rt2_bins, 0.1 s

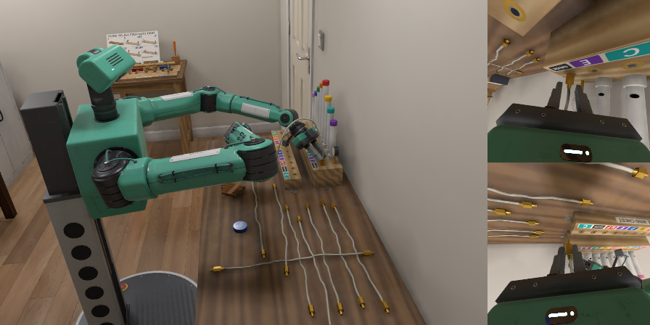R 607 18 155, 67 11 -73, -18 98 -2, 15. L 818 66 121, 45 -64 -62, 82 57 1, 26. Base. Camera 234 -1280 921, 17 86 -49, 97 -23 -6

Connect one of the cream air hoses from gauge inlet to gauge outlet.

0 128 128 128 128 128 128 255 125 140 132 136 129 134 194 128 128 128
